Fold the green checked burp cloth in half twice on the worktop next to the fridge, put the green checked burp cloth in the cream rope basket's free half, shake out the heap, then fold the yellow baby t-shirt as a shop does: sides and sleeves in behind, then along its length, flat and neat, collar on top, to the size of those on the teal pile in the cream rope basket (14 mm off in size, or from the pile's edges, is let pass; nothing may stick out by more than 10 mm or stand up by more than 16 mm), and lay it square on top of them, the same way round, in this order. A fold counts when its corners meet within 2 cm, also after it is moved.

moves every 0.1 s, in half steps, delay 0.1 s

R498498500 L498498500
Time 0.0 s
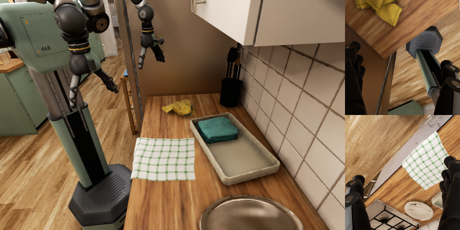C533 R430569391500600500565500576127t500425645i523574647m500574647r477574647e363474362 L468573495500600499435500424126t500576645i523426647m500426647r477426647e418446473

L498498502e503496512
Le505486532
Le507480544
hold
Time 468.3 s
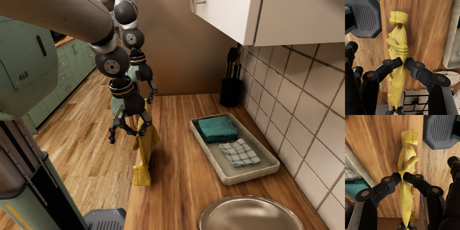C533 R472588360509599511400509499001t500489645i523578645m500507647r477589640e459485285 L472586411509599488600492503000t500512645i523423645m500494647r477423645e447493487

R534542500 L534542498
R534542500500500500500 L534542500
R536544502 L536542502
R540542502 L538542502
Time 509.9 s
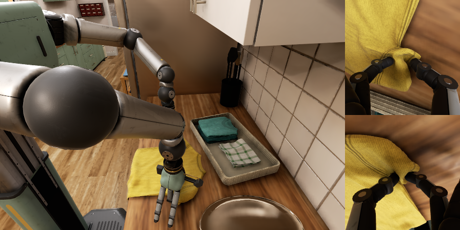C533 R497647344500600500464500407008t500486645i523600631m500511646r477602629e470524295 L496644416509597476469526591026t500521644i523398629m500477646r477398629e448541486

R496504496t500505500m500495500 L483504506t500507502
Rt500505500m500495500 L485506506t500507502
Rt500505500m500495500 Lt500508502
Rt500501499m500498499 L492506503
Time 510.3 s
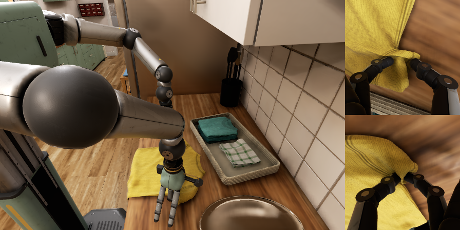C533 R497647345500600500464500407002t500489646i523600631m500508647r477602629e470524295 L494644418509597476469526591026t500522644i523398629m500477646r477398629e447541488

R498504496t500506498i500501499m500492497r500499501 Lt500509502
Rt500509496i500498501m500487494r500494505 Lt500509503
Rt500511496i500495504m500484493 L494504503
Ri500494505r500494505 Lt500510503
Ri500495504r500494505
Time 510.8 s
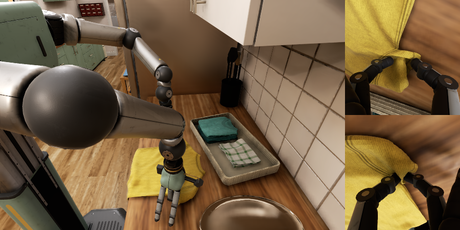C533 R497647345500600500464500407001t500489645i523595636m500508647r477598633e470524295 L493644418509597476469526591028t500523645i523398629m500477646r477398629e447541488

Ri500497502r500494505
Ri500497502r500493505 Lt500509502
Rr500493504
R498498500500500500500i500497502r500496503
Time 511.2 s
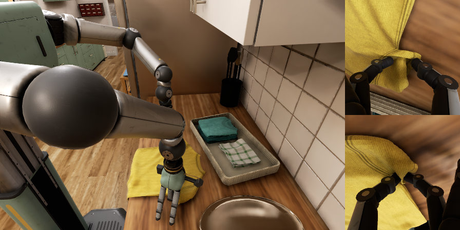C533 R497647345500600500464500407001t500489645i523590639m500508647r477591639e470524295 L493644418509597476469526591028t500524645i523398629m500477646r477398629e447541488

R498494498500502500500r500495503 Lt500509502
R500488496r500495503
R502472496498506500500r500498501 Lt500509502
R504458500498508500500r500498501
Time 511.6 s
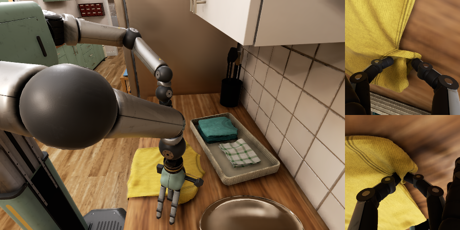C533 R497645344500600500463500407001t500489646i523588641m500508647r477585642e470524295 L493644418509597476469526591029t500524645i523398629m500477646r477398629e447541488

R506454501500510500500r500498501 Lt500509502
R506454501500510500500
R504454500500510502500
R504454500500510502500r500498501
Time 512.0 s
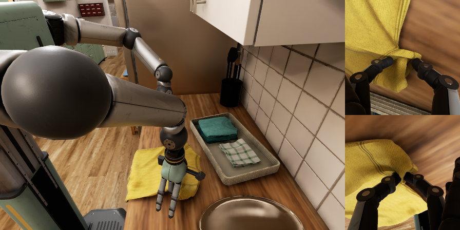C533 R499636344500600500456500410001t500489646i523587641m500508647r477583643e469519293 L493644418509597476469526591029t500524645i523398629m500477646r477398629e447541488

R504466500 Lt500509502
R502478502500504500500
R500490500
Rr500499500
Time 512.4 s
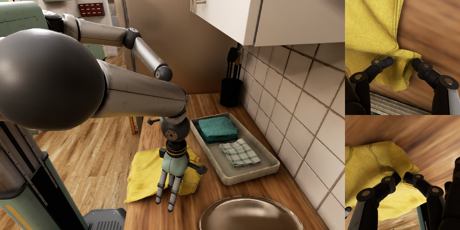C533 R500629344499600500452500412001t500489646i523587641m500508647r477582644e469514291 L493644418509597476469526591029t500524645i523398629m500477646r477398629e447541488

hold
Rr500499500
Rr500498501
Rr500497501
hold
R498498502 Lt500508502
hold
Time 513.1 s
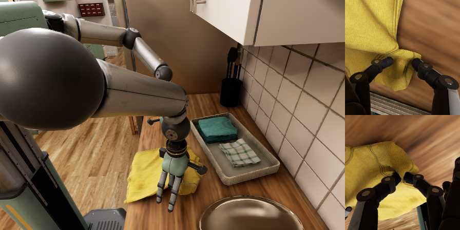C533 R500629344499600500452500412001t500489646i523587641m500508647r477578645e469514291 L493644418509597476469526591029t500524645i523398629m500477646r477398629e447541488

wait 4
Lt500507501
hold
hold
R498502502 Lt500507502
R496506504
R493514511
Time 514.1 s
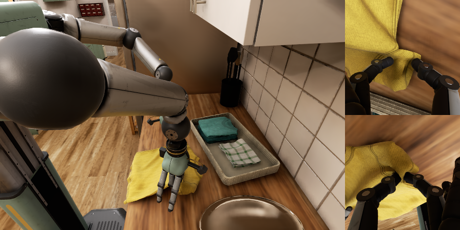C533 R500629345499600500452500412001t500489646i523587641m500508647r477577645e469514292 L493644418509597476469526591029t500524644i523398629m500477646r477398629e446541488

R492520515500502498500
R488524521
R485524528
R483524530500496500500
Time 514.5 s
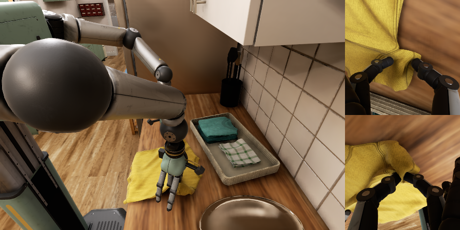C533 R498634348500600500451500413001t500489646i523587641m500508647r477577645e470518294 L493644418509597476469526591029t500524644i523398629m500477646r477398629e446541488

R483524532
R483524530500496500500 Lt500506502
R485526526500496500500
R488524519500494500500
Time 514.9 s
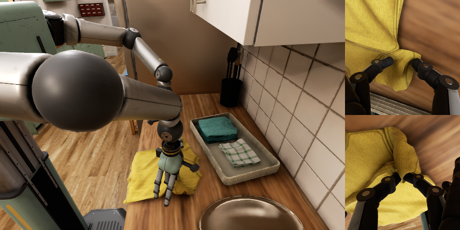C533 R495639354500600500454500411001t500489646i523587641m500508647r477577645e471522300 L493644418509597476469526591029t500524644i523398629m500477646r477398629e446541488

R491522513500494500500 L494506503
R493516509
R496510504500498498500
R496506500
